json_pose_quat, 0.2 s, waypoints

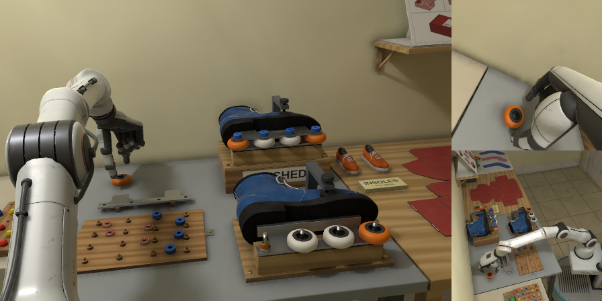R 837 294 64, -1 -1 -100, 100 5 -1, 51, tips 21 17 177, 22 116 178, 9 62 105, -14 57 94, -30 55 85. Base. Camera -110 -239 516, 90 20 -38, 19 -98 -5
{"arm": {"position": [0.837, 0.294, 0.064], "rotation": [0.002, 0.691, 0.723, -0.006], "gripper": 0.051, "thumb": [0.021, 0.017, 0.177], "index": [0.022, 0.116, 0.178], "middle": [0.009, 0.062, 0.105], "ring": [-0.014, 0.057, 0.094], "little": [-0.030, 0.055, 0.085]}, "base": [0.000, 0.000, 0.000]}

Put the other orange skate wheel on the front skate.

{"arm": {"position": [0.842, 0.298, 0.058], "rotation": [0.002, 0.691, 0.723, -0.001], "thumb": [0.022, 0.016, 0.177], "index": [0.022, 0.115, 0.178], "ring": [-0.014, 0.057, 0.093]}}
